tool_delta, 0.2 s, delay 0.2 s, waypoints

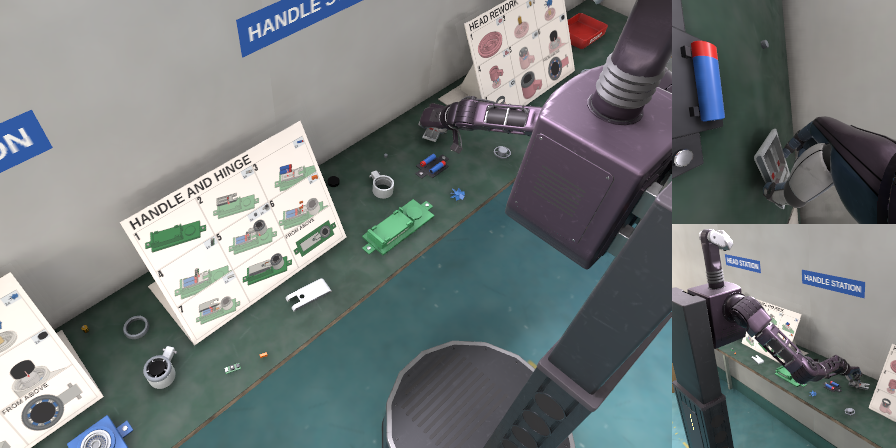R 264 1001 1148, 23 82 53, -91 0 41, 21, tips 12 15 104, 13 61 105, 5 37 57, -8 34 52, -17 33 47. Base. Camera 1025, 0 78 63, 100 0 0

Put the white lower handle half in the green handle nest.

R475503447505500508485t500507499i501494499m500500499r500501498l500501498 B500499500
